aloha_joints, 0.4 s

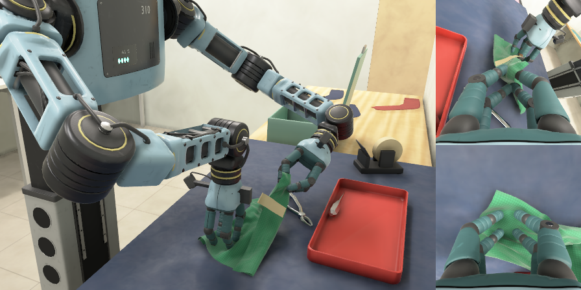R joints 56 27 -92 106 55 -82 -9, 347 -43 15, 0 0 -100, -2 100 0, 16, tips 18 -15 131, 19 17 131, -19 15 131, -19 -16 131. L joints 43 38 -59 72 118 -80 25, 437 98 88, -33 -80 -50, -88 7 47, 0, tips 17 5 131, 19 -7 133, -19 1 129, -19 9 134. Torso joints 811. Base. Camera 623 -688 485, -39 85 -35, 91 42 1
[0.749, 0.670, -1.032, 1.256, 2.058, -1.392, 0.428, 0.00, 0.017, 0.005, 0.131, 0.019, -0.007, 0.133, -0.019, 0.001, 0.129, -0.019, 0.009, 0.134, 0.976, 0.472, -1.612, 1.855, 0.966, -1.436, -0.150, 0.14, 0.018, -0.015, 0.131, 0.019, 0.017, 0.131, -0.019, 0.015, 0.131, -0.019, -0.016, 0.131, 0.811, 0.000, 0.000, 0.000]

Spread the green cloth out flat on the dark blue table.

[0.749, 0.670, -1.032, 1.258, 2.057, -1.391, 0.429, 0.00, 0.018, -0.011, 0.122, 0.019, 0.022, 0.116, -0.019, 0.020, 0.117, -0.019, -0.022, 0.116, 1.007, 0.515, -1.583, 1.925, 1.005, -1.480, -0.148, 0.24, 0.018, -0.021, 0.131, 0.019, 0.022, 0.132, -0.019, 0.024, 0.132, -0.019, -0.022, 0.132, 0.811, 0.000, 0.000, 0.000]
